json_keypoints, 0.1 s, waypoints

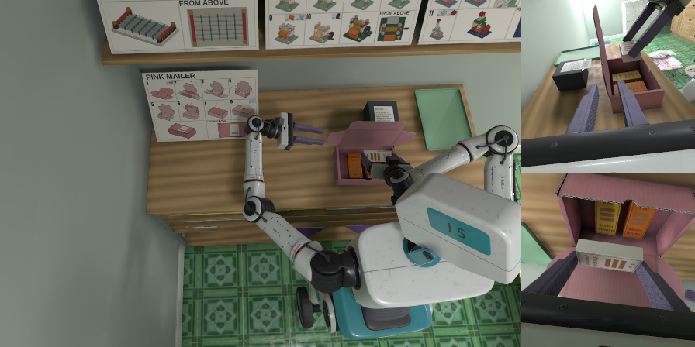R 442 -62 946, 66 -11 -74, 16 99 0, 104. L 547 137 954, -13 -94 -31, -99 14 0, 34. Base. Camera -40 438 2203, 35 -5 -93, -13 -99 0
{"right": {"points": [363.1, -49.4, 1035.4, 432.5, -123.7, 946.4, 452.4, -1.2, 946.2]}, "left": {"points": [562.7, 249.7, 991.0, 520.3, 140.2, 954.3, 573.7, 132.8, 954.4]}, "base": [0.0, 0.0, 0.000]}

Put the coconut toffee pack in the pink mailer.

{"right": {"points": [361.7, -28.8, 1020.4, 433.4, -95.7, 931.5, 449.0, 15.2, 931.1]}, "left": {"points": [562.4, 249.7, 991.6, 520.2, 140.4, 953.9, 573.7, 133.0, 954.4]}}
